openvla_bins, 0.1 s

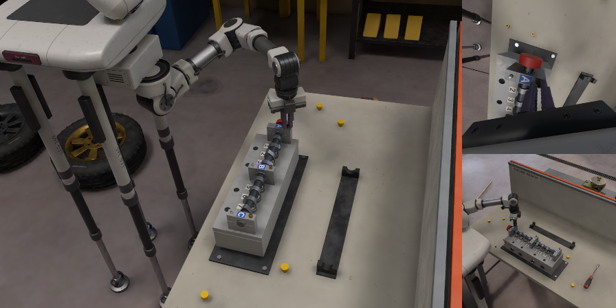R 182 -97 1528, 10 73 68, 98 -19 6, 9. Base. Camera 1997, -11 -73 -68

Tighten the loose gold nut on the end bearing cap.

128 128 128 132 156 155 0 128 128 128
